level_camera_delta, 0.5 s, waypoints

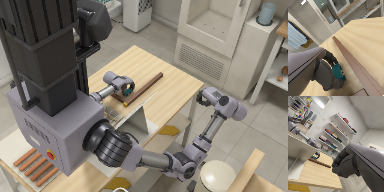R 322 1088 1006, -26 87 43, -45 -50 74, 0, tips 13 42 124, 21 52 125, 5 51 125, -12 41 60, -27 38 55. L -23 1413 1366, 8 99 7, -64 10 -76, 46, tips 15 -17 124, 23 -78 125, 5 -78 125, -12 -42 58, -27 -39 52. Base. Camera 2231, 4 73 69, 100 -5 0

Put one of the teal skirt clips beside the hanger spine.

R500500500t500503499i500499499m500498499r500500501l500500500 L500501500500500500502t500501500i500499500m500499500r500500500l500500500 B500500500
